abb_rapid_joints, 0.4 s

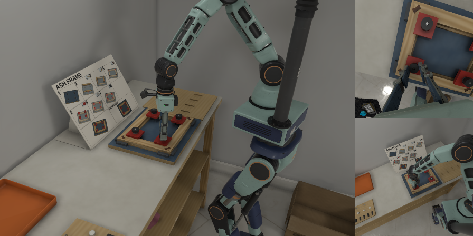R joints -26 33 31 114 -27 38 -153, 310 355 73, 1 3 -100, 73 -68 -1, 30. Torso joints 402. Base. Camera -371 1192 772, 51 -70 -50, -80 -61 4
MoveAbsJ [-26.1,33.5,31.0,113.9,-26.8,37.8,-152.9], vmax, fine, tool0;
g_MoveTo 30.2;
Set_torso [402.2];
Set_base [0.0,0.0,0.0];

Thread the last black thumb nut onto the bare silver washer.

MoveAbsJ [-33.0,32.2,22.5,113.8,-19.5,36.3,-122.6], vmax, fine, tool0;
g_MoveTo 24.4;
Set_base [0.2,0.0,0.0];
